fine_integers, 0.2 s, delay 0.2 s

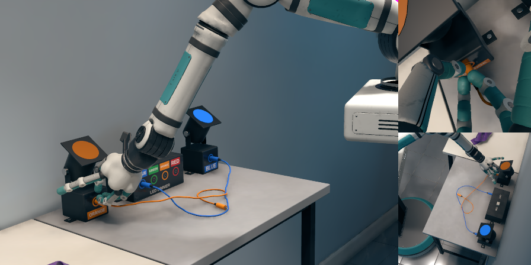R 757 201 921, 74 -20 -64, -62 17 -77, 7, tips 0 -11 144, 108 -35 133, 8 9 144, -8 9 145, -109 -35 132. Base. Camera -42 1383 1399, 40 -89 -23, -92 -40 -3
75742,20067,92138,-14922,19512,-9144,721,0,-1136,14401,10830,-3515,13333,776,871,14443,-757,903,14485,-10879,-3518,13225,0,0,0

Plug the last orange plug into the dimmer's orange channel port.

73145,20727,93575,-14890,19550,-9169,2257,0,-1890,14619,11306,-3647,12868,1169,1608,14615,-1129,1525,14662,-11295,-3673,12898,15,-5,-1
